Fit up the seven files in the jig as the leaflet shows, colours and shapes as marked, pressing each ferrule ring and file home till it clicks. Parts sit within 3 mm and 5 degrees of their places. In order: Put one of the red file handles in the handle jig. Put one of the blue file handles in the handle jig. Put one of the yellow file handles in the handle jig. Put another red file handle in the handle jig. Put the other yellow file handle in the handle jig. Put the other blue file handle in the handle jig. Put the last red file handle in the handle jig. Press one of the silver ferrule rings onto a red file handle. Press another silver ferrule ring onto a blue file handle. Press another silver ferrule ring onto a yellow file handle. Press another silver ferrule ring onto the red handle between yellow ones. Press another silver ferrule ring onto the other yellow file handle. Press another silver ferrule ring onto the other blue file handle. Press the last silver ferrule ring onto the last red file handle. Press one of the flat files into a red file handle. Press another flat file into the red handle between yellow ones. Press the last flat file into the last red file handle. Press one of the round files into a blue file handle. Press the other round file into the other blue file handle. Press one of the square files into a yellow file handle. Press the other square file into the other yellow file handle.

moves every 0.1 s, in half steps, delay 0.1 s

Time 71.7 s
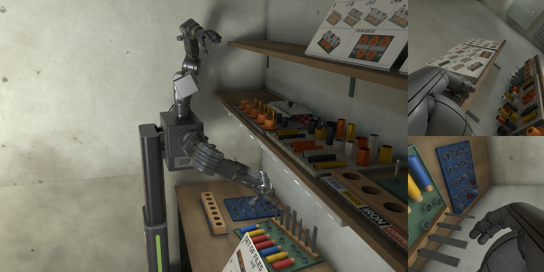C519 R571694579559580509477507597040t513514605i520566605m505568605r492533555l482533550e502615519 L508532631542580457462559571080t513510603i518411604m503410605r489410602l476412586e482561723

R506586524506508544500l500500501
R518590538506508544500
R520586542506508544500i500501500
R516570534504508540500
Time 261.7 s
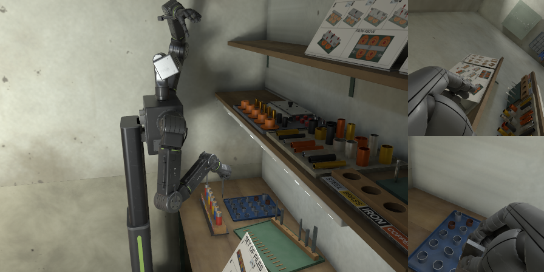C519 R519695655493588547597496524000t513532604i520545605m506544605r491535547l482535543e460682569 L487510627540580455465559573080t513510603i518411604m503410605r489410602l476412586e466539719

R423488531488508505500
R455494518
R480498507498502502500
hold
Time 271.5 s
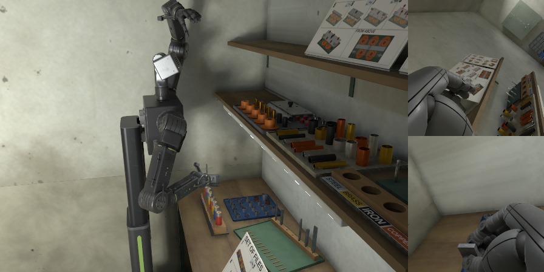C519 R508701659487552585599500515000t513532604i520545605m504545605r492534551l483533547e446675559 L487510627540580455465559573080t513510603i518411604m503410605r489410602l476412586e465539719

R498498500t503521491r500500498l500500498
hold
Rm499490495r500501498l500501498
hold
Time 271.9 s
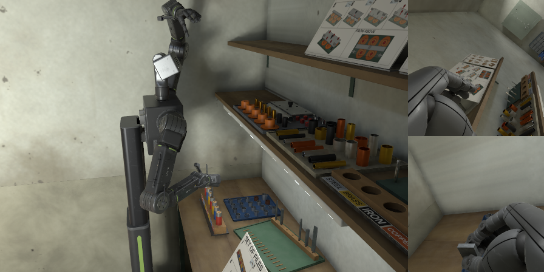C519 R508701659487551585599500516000t513532604i520544605m505545605r492534549l482533544e448675557 L487510627540580455465559573080t513510603i518411604m503410605r489410602l476412586e465539719

Rt502519492i497490496m499491495
Rt501509497i499495498m500496498
R498498498t500499500i501500500m501500500r500499501l500499501
Ri500501500m500501500
R498496498t500499500i500502500m500502500
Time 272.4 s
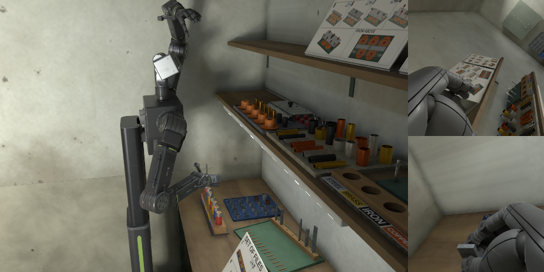C519 R508701659487551585599500516002t512530604i521545605m506546605r492534549l482533544e448675557 L487510627540580455465559573080t513510603i518411604m503410605r489410602l476412586e465539719

R500490496496500498500t500499500i500503500m500502500
R500482490490498496500t500497500i500504500m500504500e506496492
R501476486484498495500t500491500i500510500m500510500r500500503l500500502e508496490
R505474484480496493500t500491500i500511500m500511500l500500503e512498491
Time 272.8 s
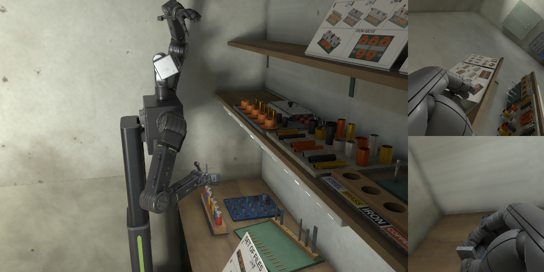C519 R508699658487554583599499516009t512528604i520549605m506550605r492534549l482533545e447675557 L487510627540580455465559573080t513510603i518411604m503410605r489410602l476412586e465539719

R521476477478494489500t500493500r500499503l501499502e529498483
R543482466477490483500r500500502l501500501
R568492449477484475500r500500502l500500501
R589498436479480471500l500500502
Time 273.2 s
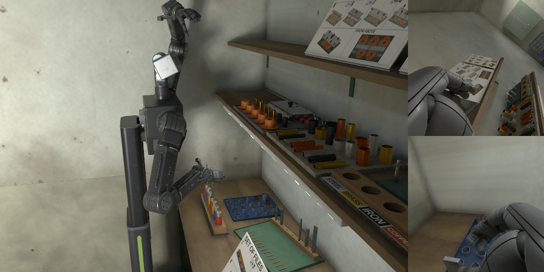C519 R512696654488565575598495520026t512520604i520559605m506559605r492533553l482532547e452674554 L487510627540580455465559573080t513510603i518411604m503410605r489410602l476412586e466539720

R603504427479476467500r500500502
R611506425481476467500i499500500
R613508425481476469500l500500501
R613508425481478471500
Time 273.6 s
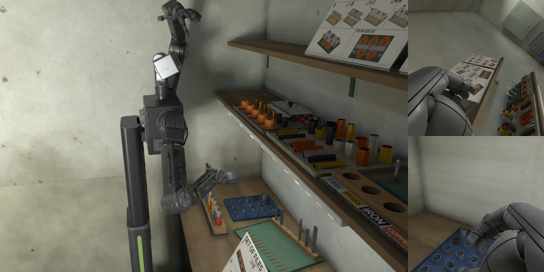C519 R529697642491575565592481535027t512519604i520559605m506559605r492534555l482532549e471668542 L487510627540580455465559573080t513510603i518411604m503410605r489410602l476412586e465539720

R611508423479482473500l500501501
R609508423477488475500
R609506421475492479500
R609506421473496483500
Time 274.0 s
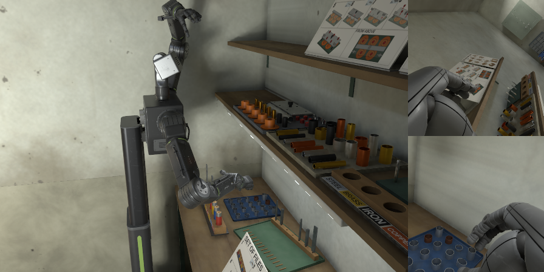C519 R548699629497584555584472547027t512519604i520559605m506559605r492534555l482533550e489654533 L487510627540580455465559573080t513510603i518411604m503410605r489410602l476412586e465539720

R609506421469500485500
R607506421467504487500
R605506421466506489500
R605506419464510492500
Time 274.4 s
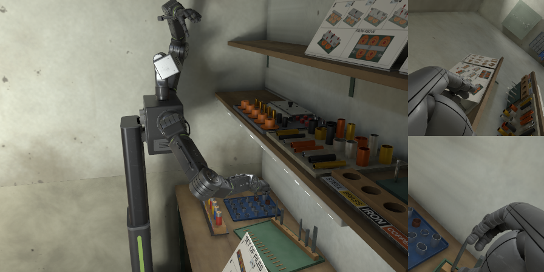C519 R566701615504592540582474551027t512519604i520559605m506559605r492534555l482533550e500644531 L487510626540580455465559573080t513510603i518411604m503410605r489410602l476412586e465539720

R605506419462512494500
R605506421462516496500
R603506421460518496500
R603508421458520496500
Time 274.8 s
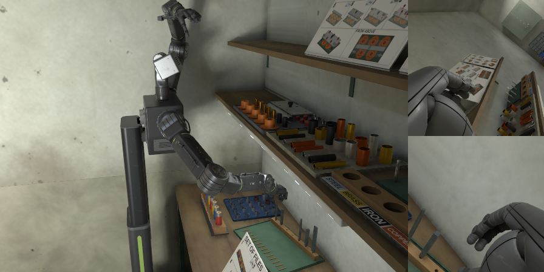C519 R584703600509598520585482550027t512519604i520559605m506559605r492534555l482533550e507641533 L487510626540580455465559573080t513510603i518411604m503410605r489410602l476412586e465539720

R599510424456520494500
R597514428454518494500
R589518432454516492500
R583522436454514490500
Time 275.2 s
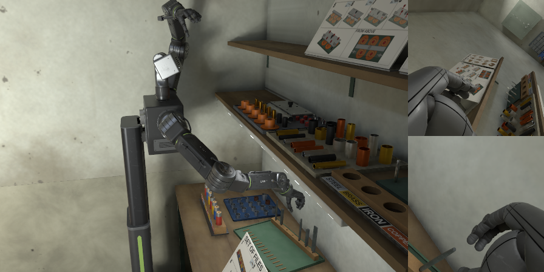C519 R601705586512599494589492544027t512519604i520559605m506559605r492534555l482533550e514642539 L487510626540580455465559573080t513510603i518411604m503410605r489410602l476412586e465539720

R570526445454512490500
R558530453453508488500
R542532464455506488500
R527532477462502490500
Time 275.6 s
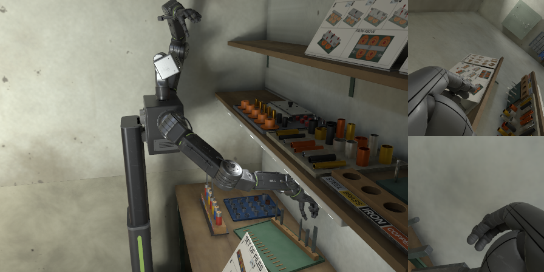C519 R614709576516594469592498540027t512519604i520559605m506559605r492534555l482533550e521644549 L487510627540580455465559573080t513510603i518411604m503410605r489410602l476412586e465539720

R514524489472500491500
hold
hold
R496500502
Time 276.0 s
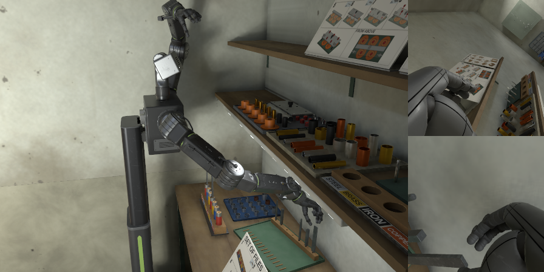C519 R617713573519587455592500540027t512519604i520559605m506559605r492534555l482533550e523647555 L487510627540580455465559573080t513510603i518411604m503410605r489410602l476412586e465539719

hold
hold
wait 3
R496498504e506494502
hold
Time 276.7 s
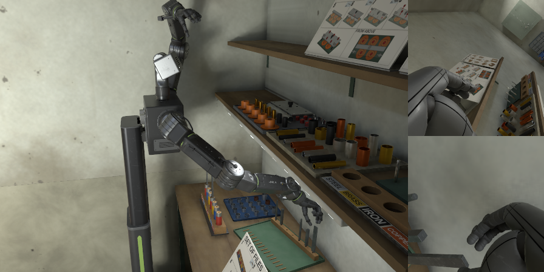C519 R617713573519587455592500540027t512519604i520559605m506559605r492534555l482533550e523647555 L487510627540580455465559573080t513510603i518411604m503410605r489410602l476412586e465539720

hold
hold
hold
R498520494t500504500i500497500m500496500
R499542486t500505500i500495500m500495500
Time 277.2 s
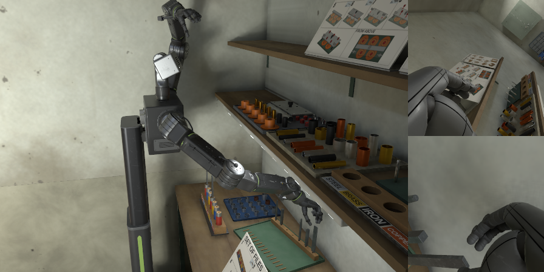C519 R617713573520587455592500540027t512519604i520559605m506559605r492534555l482533550e524646555 L487510627540580455465559573080t513510603i518411604m503410605r489410602l476412586e465539720

R501550484m500495500
R501540488498500498500t500504500i500495500m500495500
R502524494t500503500i500495500m500495500
Rt500503500i500495500m500495500
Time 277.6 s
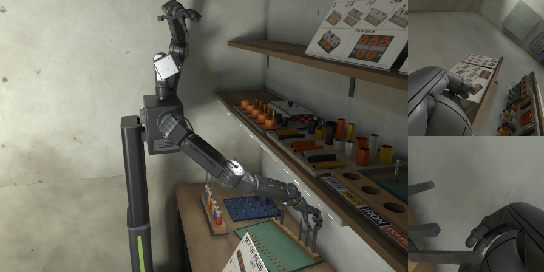C519 R617720571519587455592500540016t512524604i520554605m506554605r492534555l482533550e524649559 L487510627540580455465559573080t513510603i518411604m503410605r489410602l476412586e465539719

R498504500t500504500i500495500m500495500
Rt500504500i500495500m500495500
Rt500504500i500495500m500495500
Rt500504500i500495500m500495500
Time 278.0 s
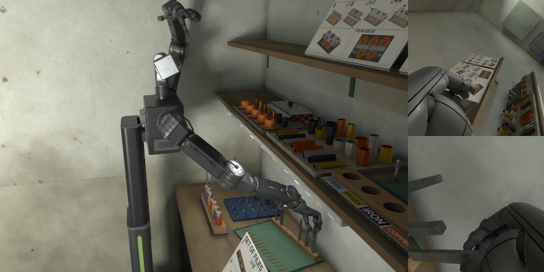C519 R618722570520586454592500540006t512529604i520548605m506547605r492534555l482533550e524650560 L487510627540580455465559573080t513510603i518411604m503410605r489410602l476412586e465539719

Rt500501500i500498500m500499500
Rt501508497i499497498m499497498l500500499
Rt502515494i499495497m499494496r500500498l500500498
Rt502518492i498493496m499492495l501500498
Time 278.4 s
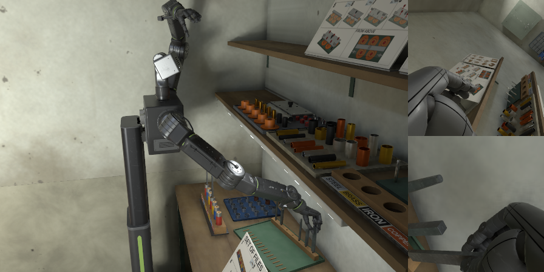C519 R618722570520586454592500540002t512530605i520545606m506545606r492534555l482533550e524650560 L487510627540580455465559573080t513510603i518411604m503410605r489410602l476412586e465539719

R498484502t502516494i498492497r500500497l501500498
R496462502i498491497m499492496l501500498
R486448505500494500500r500500498l500500498
R466450509498484502500i498491496r500500498l500500498
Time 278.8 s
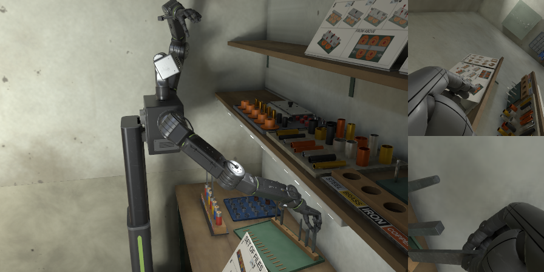C519 R618720570520586454592500540001t513532604i519545605m505544605r492533552l483533547e524649559 L487510627540580455465559573080t513510603i518411604m503410605r489410602l476412586e465539719

R445464516496470504500
R429478521494460506500t501516494r500500498l500500498
R419490524492456506500
R415496526492452506500
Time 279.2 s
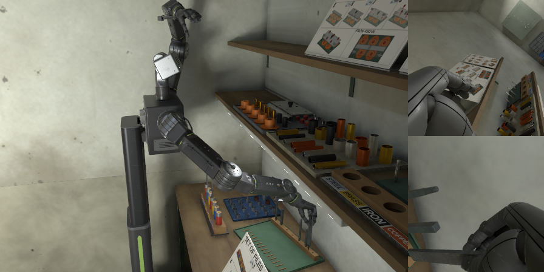C519 R613714572524586455587502549000t513531604i519545605m505544605r492533550l482533545e519645548 L487510627540580455465559573080t513510603i518411604m503410605r489410602l476412586e465539720

R413500526492452506500r499501499l500501499
R415500526494452506500
R415500526494452506500
R413502526494452506500
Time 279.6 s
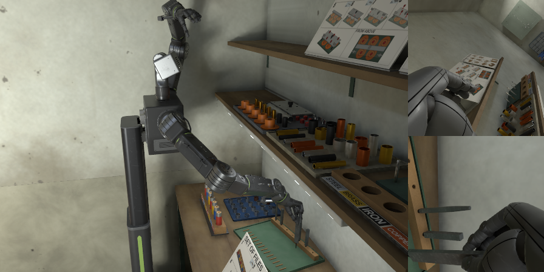C519 R598713576534585459569507572000t512531604i519545605m505544605r492534548l482534544e513641538 L487510626540580455465559573080t513510603i518411604m503410605r489410602l476412586e465539720

R415502526492450506500r500501499l500501499
R415502526492452506500
R415502526492452506500
R415500526494452506500
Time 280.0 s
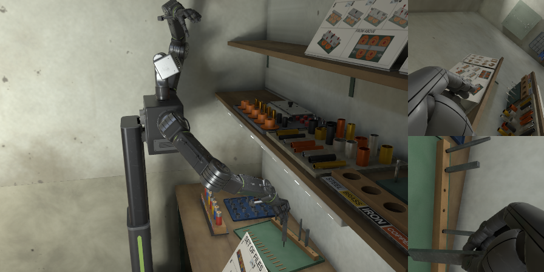C519 R585714581542584466546513588000t512531604i519545605m505544605r491535548l482535543e509636532 L487510626540580455465559573080t513510603i518411604m503410605r489410602l476412586e465539720

R415500528494450506500
R415498528494450506500
R417496530496450506500
R417494530496452506500e497466486
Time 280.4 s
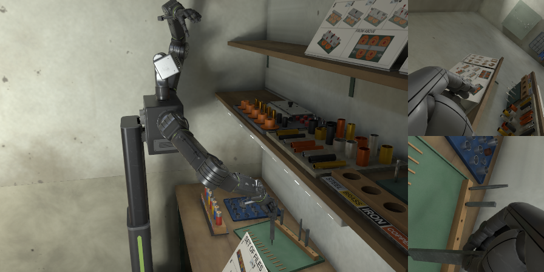C519 R571714585547585475520517597000t512531604i519545605m505544605r492535547l482535543e506631528 L487510626540580455465559573080t513510603i518411604m503410605r489410602l476412586e465539720

R419490530498452506500
R419488532498454506500
R421486533500454506500
R423484535500454506500
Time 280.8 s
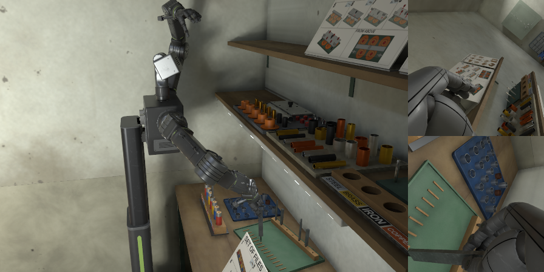C519 R560713590550586486496519598000t512531604i519545605m505544605r492535547l482535543e505626526 L487510626540580455465559573080t513510603i518411604m503410605r489410602l476412586e465539719

R424482537502454504500t500516494r500501499
R424478539502454504500
R424472541504454506500
R424466545504452508500
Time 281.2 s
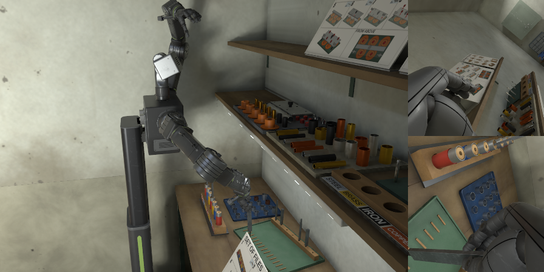C519 R546710597549587501467518593000t512531604i519545605m505544605r492536547l482535543e504623524 L487510626540580455465559573080t513510603i518411604m503410605r489410602l476412586e465539719

R426460549508452508500
R426454553510452508500
R432452553512452507500
R436452551510452508500
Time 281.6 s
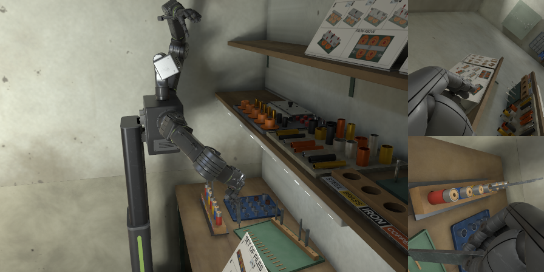C519 R534704605544589517443513581000t512531604i519545605m505544605r492536547l482535543e504622524 L487510626540580455465559573080t513510603i518411604m503410605r489410602l476412586e465539719

R444458546510452508500
R450462542508452506500
R460468536508452506500
R465474532506450506500
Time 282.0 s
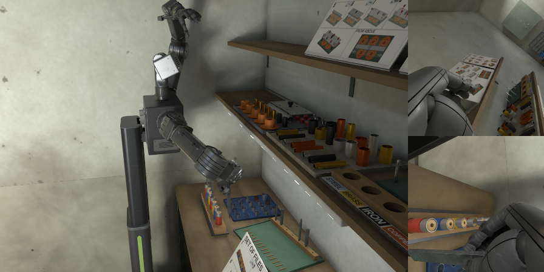C519 R524697613533589532423506563000t512531604i519545605m505544605r492536547l482535543e506622525 L487510626540580455465559573080t513510603i518411604m503410605r489410602l476412586e465539719

R469480527506450506500e535508527
R475484525504452504500e539506530
R479488521504452504500
R483490517502452502500
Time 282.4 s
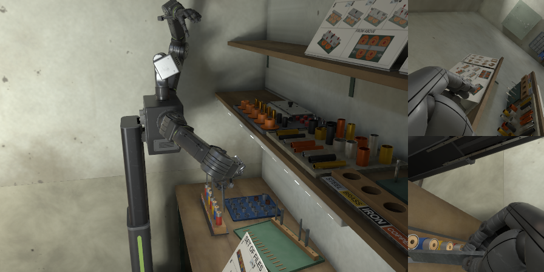C519 R518693618520588543408502539000t512531604i519545605m505544605r492536547l482535543e511623529 L487510626540580455465559573080t513510603i518411604m503410605r489410602l476412586e465539719

R485494513502452502500
R488496511502452502500
R492500508500454502500
R494502506500458502500
